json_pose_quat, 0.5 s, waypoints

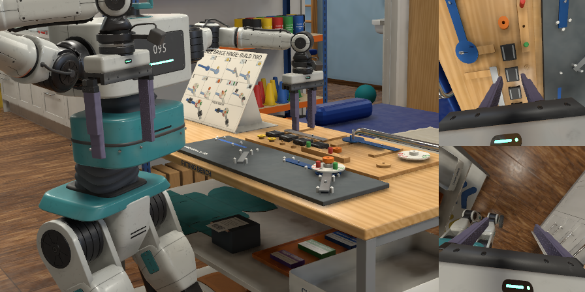R 303 -319 239, 0 0 -100, 0 -100 0, 128. L 209 622 73, 0 0 -100, -41 -91 0, 51. Base. Camera 1107 -1222 522, -53 81 -24, 84 54 -4
{"right": {"position": [0.303, -0.319, 0.239], "rotation": [0.000, -1.000, 0.001, 0.000], "gripper": 0.128}, "left": {"position": [0.209, 0.622, 0.073], "rotation": [0.000, -0.978, 0.210, 0.001], "gripper": 0.051}, "base": [0.000, 0.000, 0.000]}

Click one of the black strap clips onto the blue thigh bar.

{"left": {"position": [0.209, 0.621, 0.030], "rotation": [0.001, -0.978, 0.210, 0.001]}}
